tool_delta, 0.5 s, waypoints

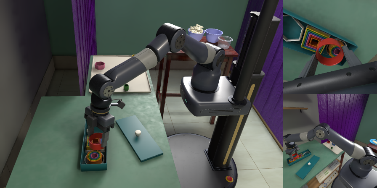R -126 668 677, -9 99 -10, 75 1 -66, 65. Base. Camera 754, 3 56 83, 100 -6 0

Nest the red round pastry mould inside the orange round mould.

R470518518499499496497 B500500500
